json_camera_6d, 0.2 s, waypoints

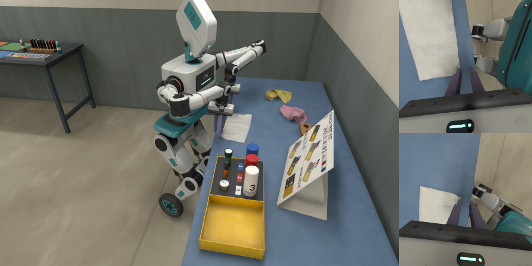R 106 -16 1502, -4 79 61, -97 -18 16, 24. L 169 -153 1703, -6 83 55, -97 -17 16, 24. Base. Camera 888, -1 -82 -57
{"right": {"position": [0.106, -0.016, 1.502], "rotation": [-0.230, 0.589, -0.775, -0.972, -0.175, 0.155], "gripper": 0.024}, "left": {"position": [0.169, -0.153, 1.703], "rotation": [-0.225, 0.527, -0.819, -0.973, -0.173, 0.155], "gripper": 0.024}, "base": [0.000, 0.000, 0.000]}

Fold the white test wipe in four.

{"right": {"position": [0.107, -0.026, 1.495], "rotation": [-0.230, 0.589, -0.775, -0.972, -0.177, 0.154], "gripper": 0.024}, "left": {"position": [0.168, -0.165, 1.695], "rotation": [-0.225, 0.529, -0.818, -0.972, -0.174, 0.155], "gripper": 0.024}, "base": [0.000, 0.000, 0.000]}
